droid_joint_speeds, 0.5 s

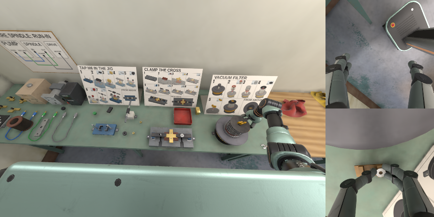R joints 23 38 50 35 -81 -50, 474 -574 881, 0 0 -100, 89 45 0, 13, tips 0 -15 145, 12 13 146, -12 17 147. L joints -58 32 123 18 -62 69, 109 330 832, 0 0 -100, -64 -77 0, 126, tips 0 75 145, 12 -74 147, -12 -74 147. Torso joints 861. Base. Camera 121 2 1609, 54 2 -84, 3 -100 0

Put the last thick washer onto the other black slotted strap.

[-0.09, 0.08, 0.27, 0.06, -0.16, 0.14, 1.00, 0.000, 0.000, 0.000, 0.000, 0.000, 0.000, 0.000, -0.004, -0.002, 0.00, 0.00, 0.00, 0.00, 0.00, 0.00, 0.00, 0.000, 0.000, 0.000, 0.000, 0.000, 0.000, 0.000, 0.000, 0.000, 0.000, 0.000, 0.000, 0.000]
